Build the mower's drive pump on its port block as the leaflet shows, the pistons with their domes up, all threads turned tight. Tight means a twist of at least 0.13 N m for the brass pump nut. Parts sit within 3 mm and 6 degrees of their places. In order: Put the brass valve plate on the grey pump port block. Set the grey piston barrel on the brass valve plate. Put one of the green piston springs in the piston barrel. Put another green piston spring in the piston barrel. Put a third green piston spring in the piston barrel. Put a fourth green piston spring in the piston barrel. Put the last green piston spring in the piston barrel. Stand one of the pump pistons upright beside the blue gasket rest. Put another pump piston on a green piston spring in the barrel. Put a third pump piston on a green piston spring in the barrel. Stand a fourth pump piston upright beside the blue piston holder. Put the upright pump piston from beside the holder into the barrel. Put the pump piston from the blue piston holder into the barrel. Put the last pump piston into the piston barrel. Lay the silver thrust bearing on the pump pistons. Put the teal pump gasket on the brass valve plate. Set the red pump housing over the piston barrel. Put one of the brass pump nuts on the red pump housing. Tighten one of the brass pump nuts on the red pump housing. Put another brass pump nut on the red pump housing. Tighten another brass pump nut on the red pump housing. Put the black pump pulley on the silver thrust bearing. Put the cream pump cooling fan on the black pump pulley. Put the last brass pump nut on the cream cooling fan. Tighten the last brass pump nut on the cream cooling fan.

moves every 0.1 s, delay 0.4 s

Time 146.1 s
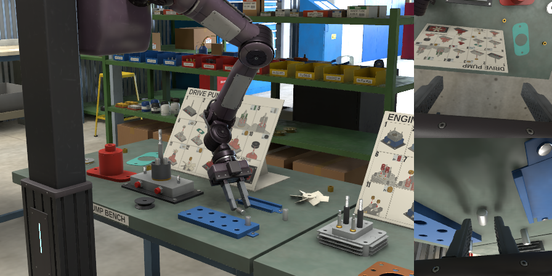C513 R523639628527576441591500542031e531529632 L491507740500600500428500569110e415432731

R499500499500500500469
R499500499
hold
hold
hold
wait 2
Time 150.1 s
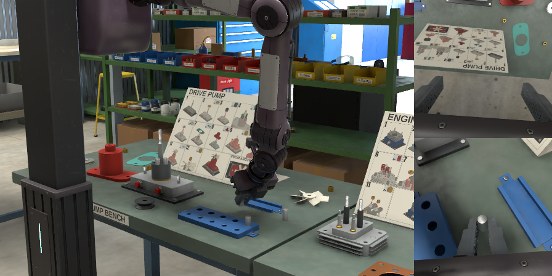C513 R523633629470570565591500542013e536509571 L491507740500600500428500569110e415432731

R499505501
R499502499500500500514
hold
R499500500
hold
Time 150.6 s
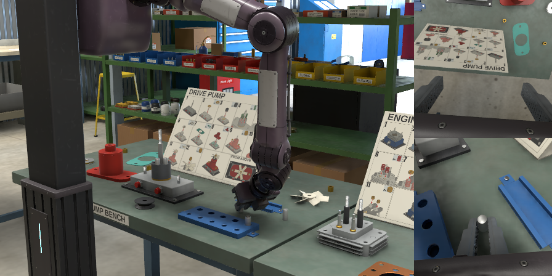C513 R522638629468564569591500542013e535516574 L491507740500600500428500569110e415432731

hold
hold
hold
R499497499
R500493497
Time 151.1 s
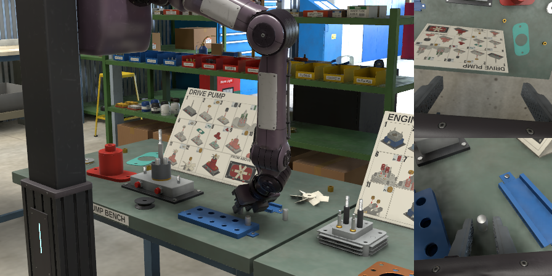C513 R522639629468564570591500542027e534516574 L491507740500600500428500569110e415432731

R501488495
R502484493
R502482492
R502482493
R501487495
R500492497
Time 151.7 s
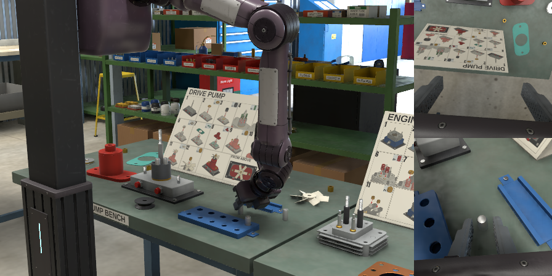C513 R523634627468564570591500542027e535511571 L491507740500600500428500569110e415432731

R500495499
hold
hold
hold
hold
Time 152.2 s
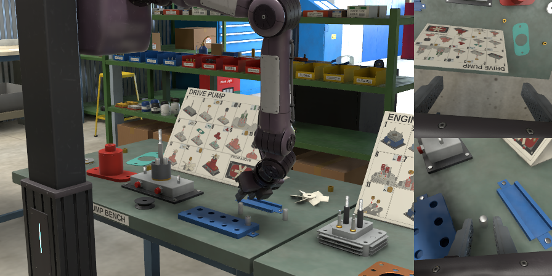C513 R525628624468564570591500542027e535505567 L491507740500600500428500569110e415432731

hold
R498500500
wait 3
R499498500498502499500
R499498501495504498500
R499497501491507496500
R499496501487510495500
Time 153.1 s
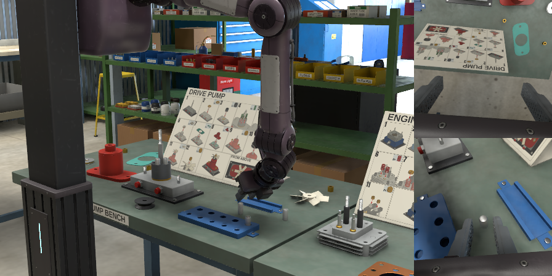C513 R524628624468564570591500542027e535506568 L491507740500600500428500569110e415432731

R498496502485512495500
R498496502484513495500
R498497502483513496500
R498498503483513497500
R497499503483514498500
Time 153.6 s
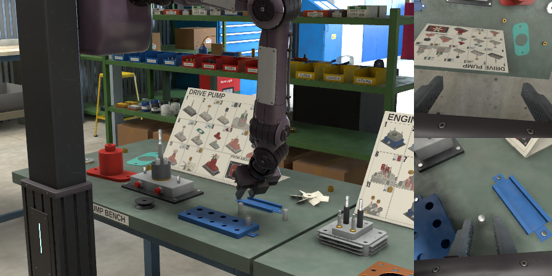C513 R525627625480576562595501530027e533499563 L491507740500600500428500569110e415432731

R496500503482514498500
R495502502482513499500
R495502502484512500500
R496502501487509500500
R497501501492506500500
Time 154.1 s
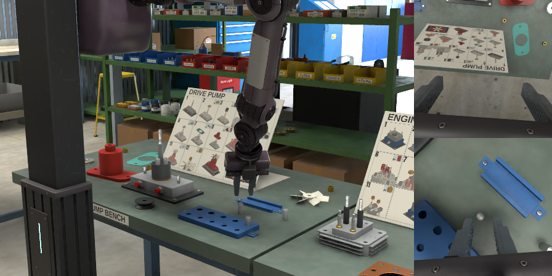C513 R524627626498593537600501504027e534497563 L491507740500600500428500569110e415432731

R498500500496503500500
hold
hold
hold
R499503501
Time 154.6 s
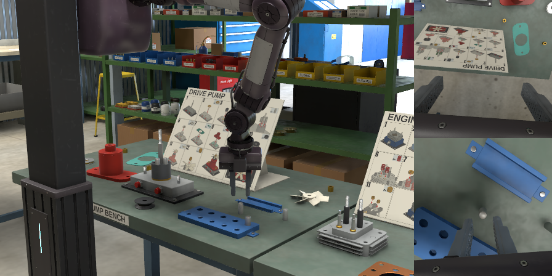C513 R522628627502599514599500487027e537501569 L491507741500600500428500569110e415432731

R499508501
R499514500
R499518500
R498516500
R498513500
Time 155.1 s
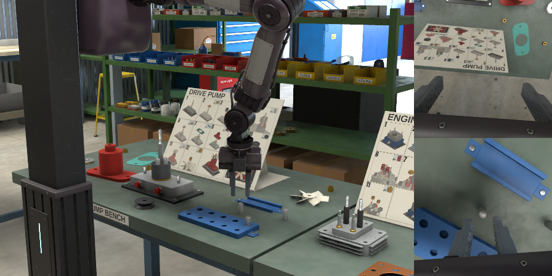C513 R522629627502599514599500487027e537502571 L491507740500600500428500569110e415432731

R498508500
R499504499
hold
hold
R499499500500500500473
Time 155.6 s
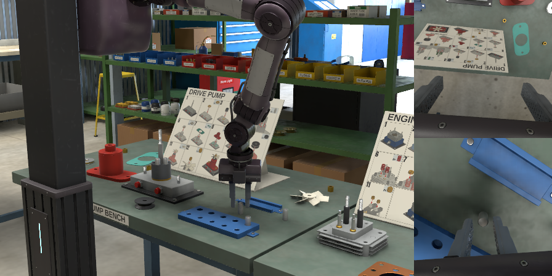C513 R522637627502599514599500487027e538508575 L491507740500600500428500569110e415432731

hold
hold
hold
hold
hold
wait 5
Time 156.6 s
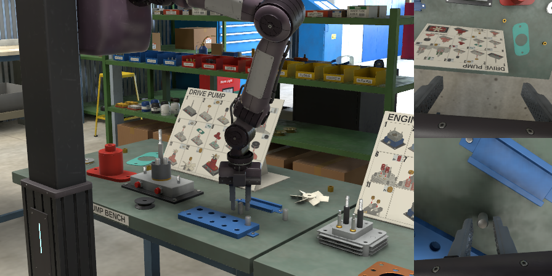C513 R522638627502599514599500487027e538508575 L491507740500600500428500569110e415432731

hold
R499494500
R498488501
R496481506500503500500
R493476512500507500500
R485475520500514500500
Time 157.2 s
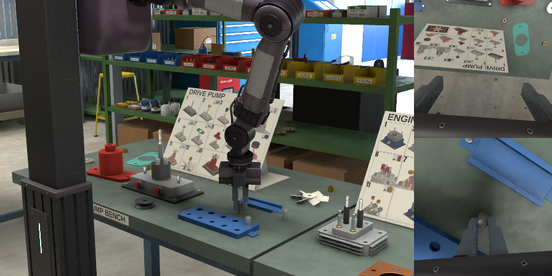C513 R522637627502599514599500487013e538507574 L491507740500600500428500569110e415432731

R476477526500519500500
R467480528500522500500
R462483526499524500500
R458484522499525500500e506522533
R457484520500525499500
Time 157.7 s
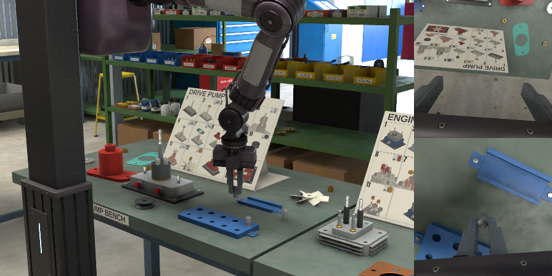C513 R516626636504599513595500468013e539505574 L491507740500600500428500569110e415432731

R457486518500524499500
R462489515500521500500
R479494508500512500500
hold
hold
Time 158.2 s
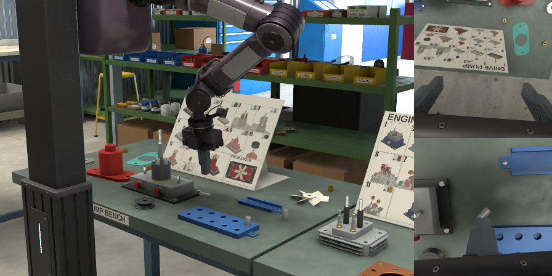C513 R495617648510599510571500429000e540519591 L491507740500600500428500569110e415432731

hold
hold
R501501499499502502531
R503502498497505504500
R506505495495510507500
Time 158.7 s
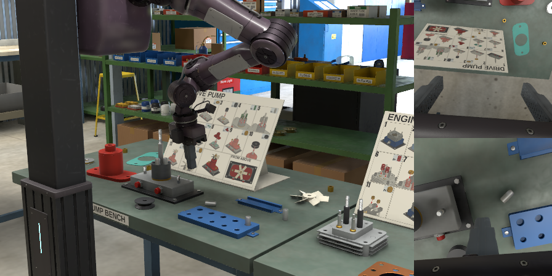C513 R490615650511599509563500422000e538524597 L491507740500600500428500569110e415432731

R509508493493514511500
R510510492492516514500
R510510492492517515500
R510511492493517516500
R509511494494517516500
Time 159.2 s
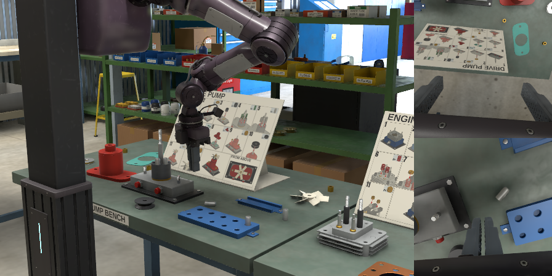C513 R492618649500600501551501414019e539522594 L491507741500600500428500569110e415432731

R507512495495517516500
R505513496497517516500
R505513497498516516500
R505513498499515516500
R504513499500515516500
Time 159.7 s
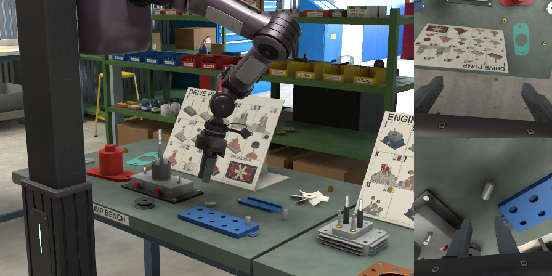C513 R498624645469595494521500402031e539520589 L491507740500600500428500569110e415432731

R502513499500515514500
R501512500501512511500
R501511501501508508500
R500511500501504504500
R499510500
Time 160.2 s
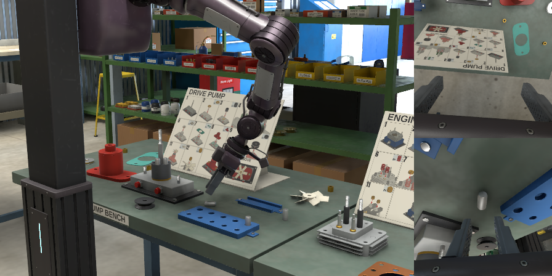C513 R501632644442581505491500400031e537523587 L491507740500600500428500569110e415432731

R498509500
R498508500
R499506499
R499504500500500500479
hold
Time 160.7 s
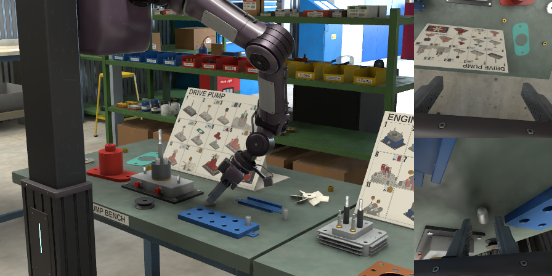C513 R501638644437577511483500401031e535527589 L491507740500600500428500569110e415432731

hold
hold
hold
hold
hold
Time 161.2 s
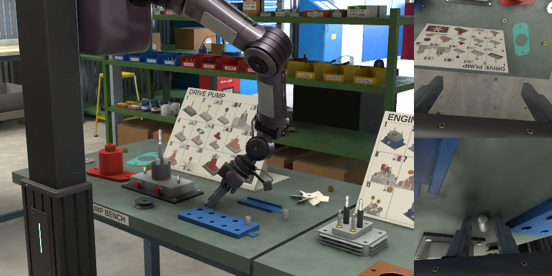C513 R501640644436576511483500401031e534528590 L491507740500600500428500569110e415432731

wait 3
R499496500
R499492500
R499487499499498498500
R499485498499496495500
R500489497500491491500
